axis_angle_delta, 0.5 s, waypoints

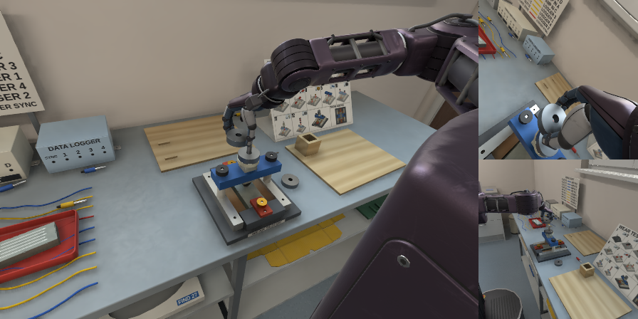R 490 -69 223, 0 0 -100, 96 27 0, 46, tips 13 10 105, 20 68 105, 5 67 105, -9 35 47, -18 35 43. Base. Camera 82 154 514, 69 -39 -61, -44 -90 7

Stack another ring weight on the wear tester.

position: 0.6 -3.3 0.1; rotation: -0.04 0.15 -0.99 2.1; gripper: 3.1; thumb: 0.2 2.5 -0.5; index: -0.1 -1.4 -0.2; middle: 0.0 -1.3 -0.3; ring: 0.0 0.0 0.0; little: 0.0 0.0 0.0
base: 0.0 0.0 0.0
